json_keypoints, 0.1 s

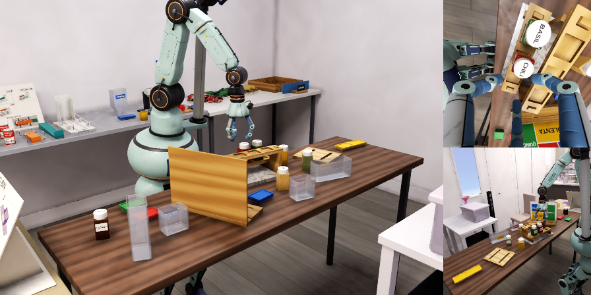R 294 141 980, 2 0 -100, 95 -32 2, 56, tips 0 -36 146, 32 18 146, -31 18 146. Base. Camera 1535 -922 1470, -75 59 -31, 62 78 -2
{"arm": {"points": [291.6, 141.1, 1099.6, 257.6, 153.0, 979.1, 329.7, 129.0, 980.3], "thumb": [0.0, -35.8, 146.3], "index": [31.5, 18.1, 146.4], "middle": [-31.3, 17.6, 146.2]}, "base": [0.0, 0.0, 0.000]}

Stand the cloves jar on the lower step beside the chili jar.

{"arm": {"points": [277.7, 90.2, 1107.6, 244.1, 104.5, 987.0, 315.1, 75.3, 988.3], "thumb": [0.0, -36.0, 146.3], "index": [31.9, 18.5, 146.4], "middle": [-31.8, 18.0, 146.2]}}
